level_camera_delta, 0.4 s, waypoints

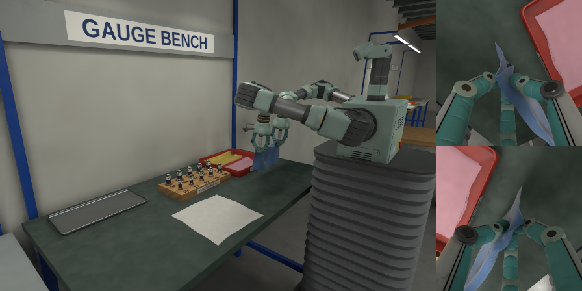R 328 362 1380, -9 99 8, 74 12 -66, 5, tips 0 -8 146, 8 7 147, -9 8 147. L 202 362 1237, -9 99 8, -74 -12 66, 5, tips 0 9 147, 9 -7 147, -8 -7 147. Base. Camera 1372, 0 26 97, 100 0 0

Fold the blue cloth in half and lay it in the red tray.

R470522530505500506495t500505497i501498500m501496500 L468522527505500504495t500494497i500502500m500502500 B500500500
